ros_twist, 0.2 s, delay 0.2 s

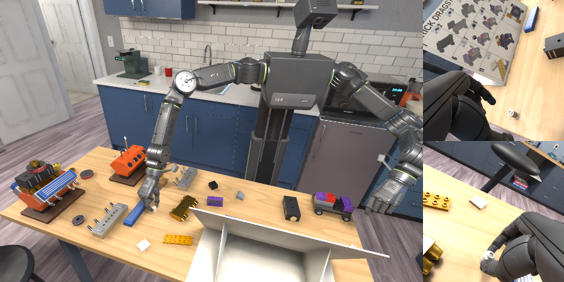R 514 -558 882, 11 19 -98, 87 -49 0, 3, tips 13 29 104, 13 53 105, 6 38 53, -8 34 48, -18 34 43. L 564 176 992, 0 0 -100, -57 82 0, 30, tips 12 -10 105, 13 -68 106, 5 -36 62, -8 -34 55, -18 -33 50. Base. Camera 1057 -343 1508, -86 -2 -51, -4 100 4

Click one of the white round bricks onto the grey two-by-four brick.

right_twist: {linear: {x: -0.015, y: 0.071, z: 0.029}, angular: {x: 0.01, y: 0.03, z: 0.28}}
right_gripper: {position: 0.000}
right_thumb: {thumb_x: 0.000, thumb_y: 0.000, thumb_z: 0.000}
right_index: {index_x: 0.000, index_y: 0.000, index_z: 0.000}
right_middle: {middle_x: 0.000, middle_y: 0.000, middle_z: 0.000}
right_ring: {ring_x: 0.000, ring_y: 0.000, ring_z: 0.000}
right_little: {little_x: 0.000, little_y: 0.000, little_z: 0.000}
left_twist: {linear: {x: 0.000, y: 0.000, z: 0.000}, angular: {x: 0.00, y: 0.00, z: 0.00}}
left_gripper: {position: 0.029}
left_thumb: {thumb_x: 0.000, thumb_y: 0.000, thumb_z: 0.000}
left_index: {index_x: 0.000, index_y: 0.000, index_z: 0.000}
left_middle: {middle_x: 0.000, middle_y: 0.000, middle_z: 0.000}
left_ring: {ring_x: 0.000, ring_y: 0.000, ring_z: 0.000}
left_little: {little_x: 0.000, little_y: 0.000, little_z: 0.000}
cmd_vel: {linear: {x: 0.000, y: 0.000}, angular: {z: 0.00}}
